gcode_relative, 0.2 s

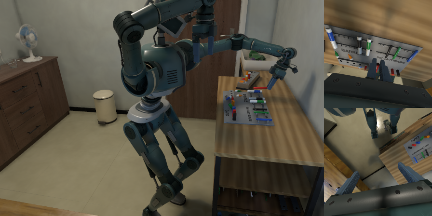R 328 -131 1239, 0 0 -100, 0 100 0, 110. L 489 406 943, -32 -14 -94, 39 -92 0, 10. Base. Camera 738 -977 1486, -53 71 -45, 82 58 -5

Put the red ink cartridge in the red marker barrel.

T2 G91 G1 X-23.7 Y38.8 Z16.1 A4.2 B-9.5 C-5.0 S0.0
